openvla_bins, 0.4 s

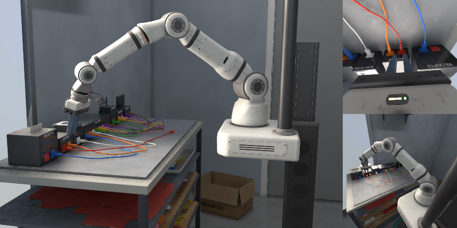R -369 61 1580, -29 93 23, -24 16 -96, 17. Base. Camera 434, 0 -99 -17

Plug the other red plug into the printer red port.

177 109 174 127 189 140 53 128 128 128
